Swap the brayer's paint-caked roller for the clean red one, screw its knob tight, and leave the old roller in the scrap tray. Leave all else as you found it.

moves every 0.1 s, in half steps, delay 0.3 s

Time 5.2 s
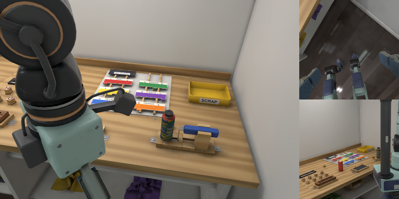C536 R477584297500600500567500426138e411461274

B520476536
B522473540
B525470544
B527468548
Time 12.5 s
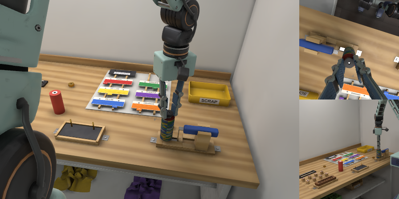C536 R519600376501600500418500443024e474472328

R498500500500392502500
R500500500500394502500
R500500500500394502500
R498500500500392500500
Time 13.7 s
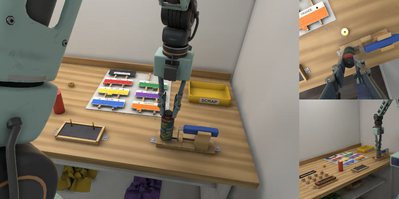C536 R519600376500600501600500494024e492471318

R500500498500394500500
R500500500500392500500
R500500500500394500500
R500500500500394500500
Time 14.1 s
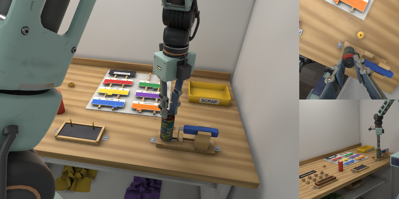C536 R519600376501600500571500570024e497471315

R500500500500390500500
R500500500500394500500
R500500500500390500500
R500500500500392500500
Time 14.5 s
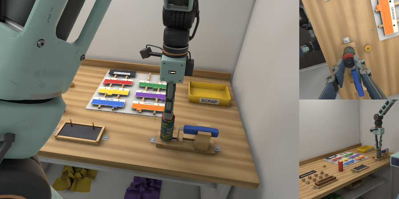C536 R519600376501600500498500600024e503473311

R502500500500402500500
R500500500500420500500
R500500500500454500500
R500500500500484500500
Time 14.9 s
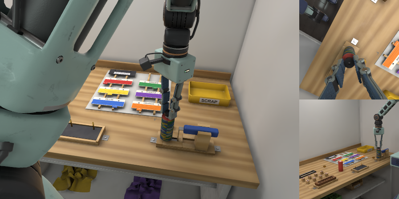C536 R519600376501600500425500567024e509476308

hold
hold
R500500502500500500513
hold
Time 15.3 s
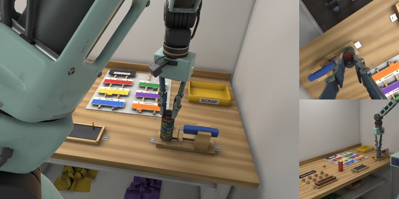C536 R519600376500600500409500542024e511477307

hold
hold
R500500498500518500500
R500500498500552500500
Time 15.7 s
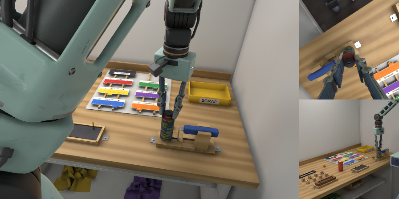C536 R519600376500600500409500542037e511477307

R500500500500580500500
R500500500500598500500
R500500500500608500500
R500500500500608500500
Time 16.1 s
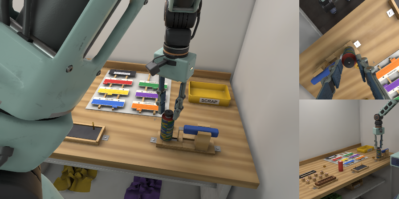C536 R519600376500600500423500564037e508475309

R500500500500608500500
R500500500500608500500
R500500500500608500500
R500500500500608500500
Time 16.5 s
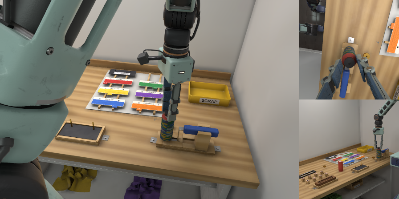C536 R519600376500600500493500600037e501473312

R500500500500608500500
R500498500500610500500
R500498500500608500500
R500500500500608500500
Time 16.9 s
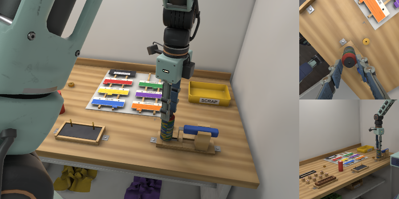C536 R519600376500600500569500573037e495471316

R500502500500606500500
R500500500500606500500e484500512
R500500500500608500500
R500500500500610500500
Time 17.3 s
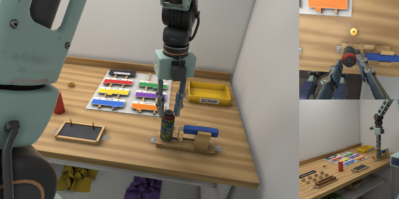C536 R519600376500600500600500498037e489470319

R498500500500608500500
R500500500500606500500
R500500500500608500500
R500500500500608500500
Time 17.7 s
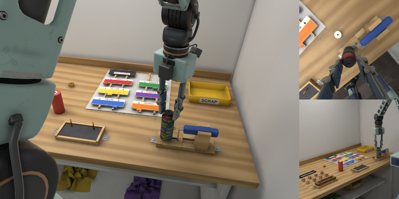C536 R519600376500600500567500426037e485470322

R500500500500610500500
R500500500500606500500
R500500500500608500500
R500500500500606500500
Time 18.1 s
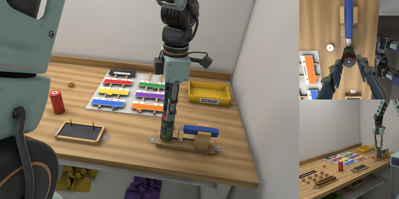C536 R519600376500600500491500400037e479471325

R500500500500608500500
R500500500500608500500
R500502500500606500500
R500502500500608500500
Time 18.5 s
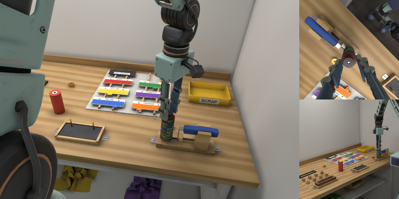C536 R519600376500600500420500440037e473472329

R500500500500602500500
R500500500500590498500e479508511
R500500500500566498500
R500500500500530500500
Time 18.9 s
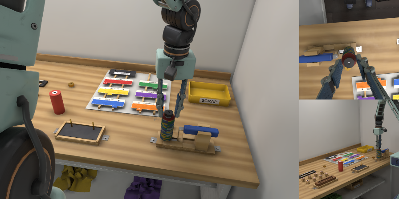C536 R519600376500600500401500517037e468474332

hold
hold
R500500500500498500477
hold
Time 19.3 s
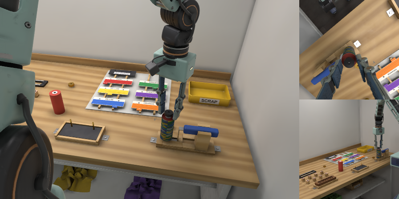C536 R519600376500600500415500553037e466475333

hold
hold
hold
hold
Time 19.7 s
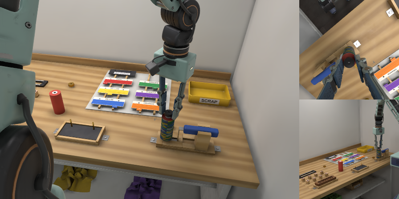C536 R519600376500600500415500552025e466475333

R500500500500482500500
R500500500500450500500
R500500500500420500500
R500500500500402500500
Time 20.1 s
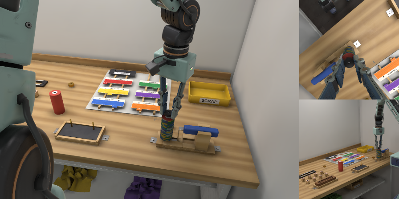C536 R519600376500600500412500548024e466474333

R500500500500394500500
R500500498500392500500
R500500500500392500500
R500500500500392500500
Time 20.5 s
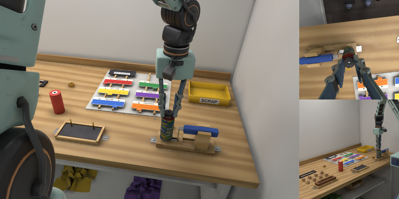C536 R519600376500600500402500480024e472473330

R500500500500392500500
R498500500500392500500
R498500500500392500500
R500500500500392500500
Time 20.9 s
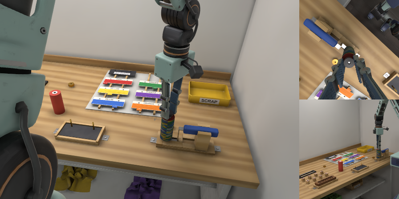C536 R519600376500600500448500414024e477471326

R500500498500390500500
R500500498500394500500
R500500500500392500500
R500500500498392500500
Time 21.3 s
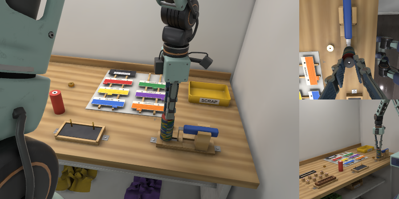C536 R519600376500600500527500404024e482470323

R500500500498394500500
R500500498500392500500
R500500498500392500500
R500500500500394500500
